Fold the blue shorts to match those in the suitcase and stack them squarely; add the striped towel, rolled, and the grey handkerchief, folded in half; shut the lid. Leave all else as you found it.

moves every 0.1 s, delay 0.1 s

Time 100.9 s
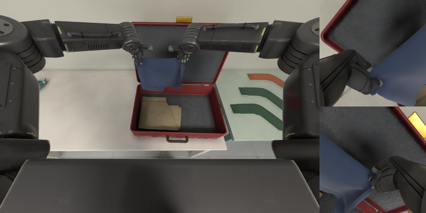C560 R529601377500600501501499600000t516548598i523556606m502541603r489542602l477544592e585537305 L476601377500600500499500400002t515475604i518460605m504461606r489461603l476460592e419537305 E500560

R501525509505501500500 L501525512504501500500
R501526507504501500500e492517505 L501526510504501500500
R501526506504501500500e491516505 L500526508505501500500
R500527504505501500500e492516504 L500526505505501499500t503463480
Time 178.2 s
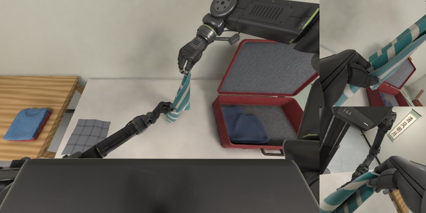C560 R526576331487598489424483438000t514539605i520546607m502543606r489538602l477540592e597532298 L519627320600501500500500400000t513469606i518458606m506455607r489462602l476460592e420618249 E500560

R500498498498514499500 L483494501501500507500
R500499498497516499500e509496492 L481493501502500509500
R500498499497517499500 L480492502502500509500
R500498499497517499500 L480491502502500509500
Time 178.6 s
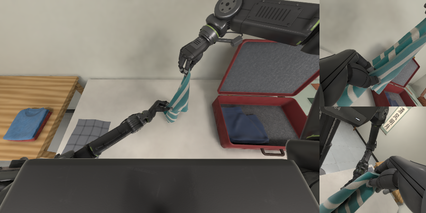C560 R527576331486598488415482451000t514539605i520546607m502544606r489538602l477540592e600531296 L514625321600509500500501400000t513469606i518458606m506455607r489462602l476460592e415616250 E500560

R500498499497517499500 L480491502501500509500
R499499498497517499500 L480491502501500509500
R500499498497517499500e511505491 L481491502501499509500e477482509
R500499498497518499500 L481490502502499509500e478482510
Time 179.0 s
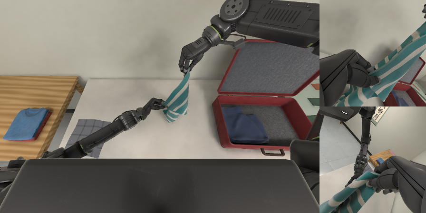C560 R527576331485598487407482468000t514539605i520547607m502544606r489538602l477540592e603530293 L508623322598519500500503400000t513469606i518458606m506455607r489462602l476460592e408611251 E500560

R500498499497518499500e511507491 L482489502502500509500e479481510
R500498499497518499500 L482488502502500509500e480481509
R500498499497517500500e510507492 L483488502501500509500
R500499498497517500500 L483488501501499509500
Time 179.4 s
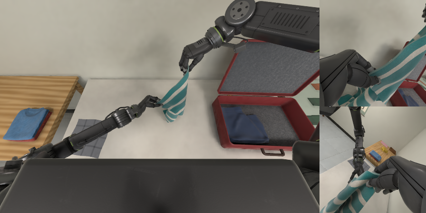C560 R527576331484598487402482488000t514539605i520547607m502544606r489538602l477540592e607531290 L502620323596529501500504400000t513469606i518458606m506455607r489462602l476460592e401605254 E500560

R500499499497517501500 L483488501501499510500
R500498499497517501500 L484487501502500510500
R500498498496517501500 L484486502502500509500
R500498498496518501500 L484485502502500509500
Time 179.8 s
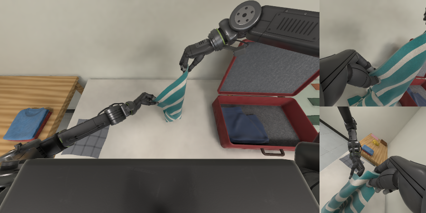C560 R527575331481597487402482507000t514539605i520547607m502544606r489538602l477540592e611532286 L497616323592539502500506400000t513469606i518458606m506455607r489462602l476460592e395599256 E500560

R501499498497518501500 L484485502502499509500
R500498499497517501500e506490489 L485485502501499509500
R501499499497517501500 L486485501501500509500
R500498499497517501500 L487485501501500509500
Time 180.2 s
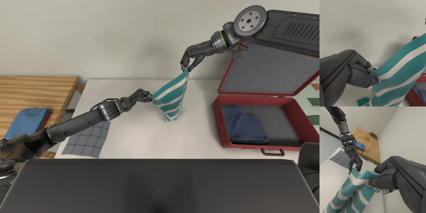C560 R527575331478597487405482527000t514539605i520547607m502544606r489538602l477540592e613531283 L491612325588548504500507400000t513469606i518458606m506455607r489462602l476460592e390592259 E500560

R500498498497517501500 L487484502502500510500
R500498498497518501500 L488483502502499510500
R501498498497518501500 L488483502502499510500
R501499498497517502500 L489483501502499509500
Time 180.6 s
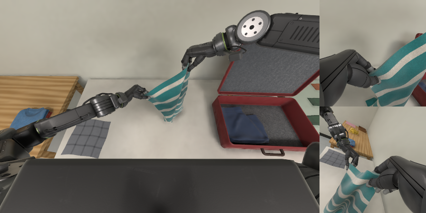C560 R527575331474596488413482545000t514539605i520547607m502544606r489538602l477540592e615528279 L487607326582557505500509400000t514469606i518458606m506455607r489462602l476460592e387586261 E500560

R501499498497517502500 L489482501501499509500
R500499498498517503500e503495492 L489481501501499509500
R500498498498517502500e504498493 L489481502501499509500
R500498498498517502500 L490481502502499509500
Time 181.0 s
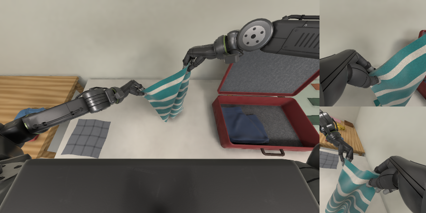C560 R527575331470595491423482562000t514539605i520547607m501545606r489538602l477540592e616525276 L483602326576565507500510400000t514469606i518458606m506455607r489462602l476460592e384580263 E500560

R501498498497517502500e504500494 L491481502502499510500
R500499498497518503500e503501495 L492480501502499510500
R500498498498518503500e503504496 L493480501501499510500e498484510
R500498498498518503500 L494480501501499509500
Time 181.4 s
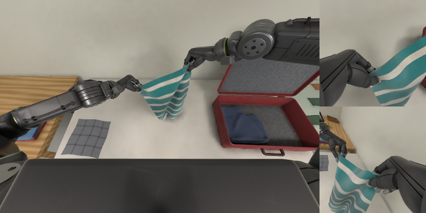C560 R527575331466594494437482576000t514539605i520547607m501545606r489538602l477540592e617525274 L480596327568573509500512401000t514469606i518458606m506455607r489462602l476460592e383575265 E500560

R500498498498518503500e503504498 L495480501502499509500
R500499498498517503500 L495480501502499509500
R500499498499517503500 L495480502502499509500
R500499498499517503500 L496479502501499509500
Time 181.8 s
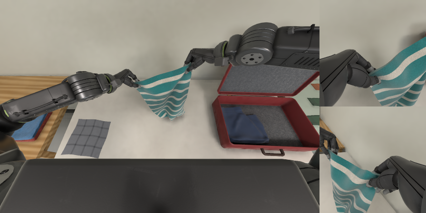C560 R527574330463593499453482587000t513539605i520547607m501545606r489538602l477540592e618526273 L478590328560579511500514401000t514469606i518458606m506455607r489462602l476460592e383571269 E500560

R500499498499518503500 L497479502501499509500
R501499498499518504500 L497479501501499510500
R501498498500518504500 L497479501502499510500
R500498498500518504500 L497478501502499510500
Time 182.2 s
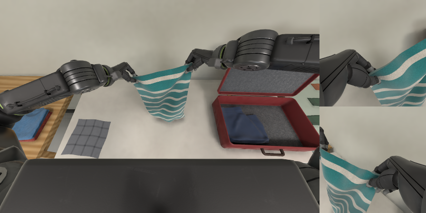C560 R527574330460591505471482594000t513539605i520547607m501545606r489538602l477540592e619527273 L477584329552585513500515401000t514469606i518458606m506455607r489462602l476460592e384568273 E500560

R500498498500517504500 L498478501502499509500m498511494
R500499498499516503500e495497507 L499480501501498508500e507486517
R500499498499514503500 L500482501501499507500e506484515
R500499498500512502500 L500485501501499506500e504484512
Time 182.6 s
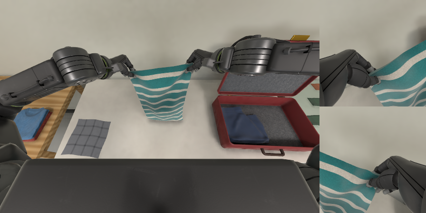C560 R527574330458590512490482598000t513539605i520547607m501545606r489538602l477540592e618528275 L476578330543589515500516401000t513469606i518458606m503455607r489462602l476460592e386564278 E500560

R500499498500509502500 L500488500501499505500e505486510
hold
hold
R500499499500501500500
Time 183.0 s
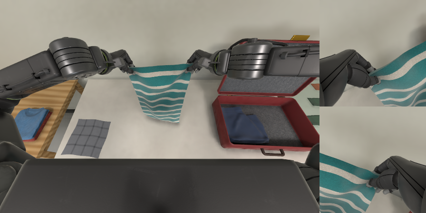C560 R527574330457589516500482598000t513539605i520547607m501545607r489538602l477540592e617527276 L476574331538591516500517401000t513469606i518458606m503455607r489462602l476460592e388560281 E500560

hold
hold
hold
hold
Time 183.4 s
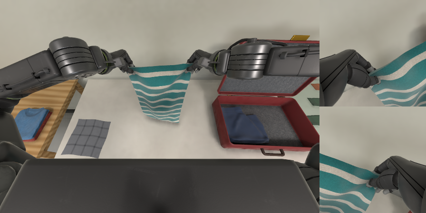C560 R527574330458589516500482598000t513539605i520547607m501545607r489538602l477540592e617527276 L476574331538591516500517401000t513469606i518458606m503455607r489462602l476460592e388560282 E500560

hold
hold
hold
hold
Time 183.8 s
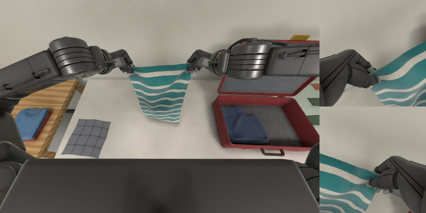C560 R527574331458589516500482598000t513539605i520547607m501545607r489538602l477540592e617527276 L476574331538591516500517401000t513469606i518458606m503455607r489462602l476460592e388560282 E500560

hold
hold
B497500500
B489500500
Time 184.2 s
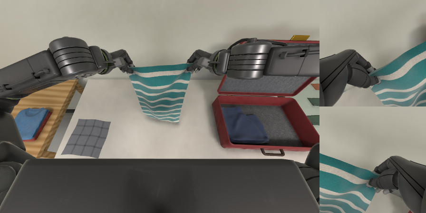C560 R527574330458589516500482598000t513539605i520547607m501545607r489538602l477540592e617527276 L476574331538591516500517401000t513469606i518458606m503455607r489462602l476460592e388560281 E500560

L500498497 B478500499
B467500499
B457500499
B449500499
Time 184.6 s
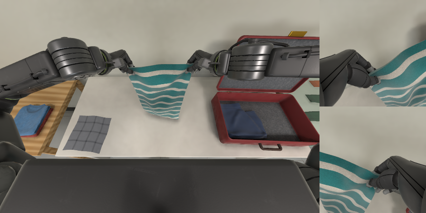C560 R527574329458589516500483598000t513539605i520547607m501545607r489538602l477540592e617527276 L476574329538591516500517401000t513469606i518458606m503455607r489462602l476460592e388559281 E500560

B442500499
B438500499
B436501499
B435501499
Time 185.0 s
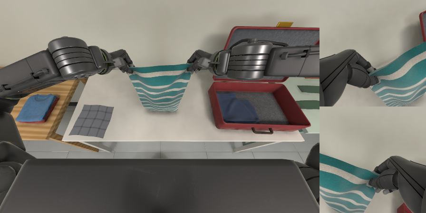C560 R527574330458589516500482598000t513539605i520547607m501545607r489538602l477540592e617527280 L476574330538591516500517402000t513469606i518458606m503455607r489462602l476460592e388559285 E500560

B436500498
B439500498
B444500499
B451500499
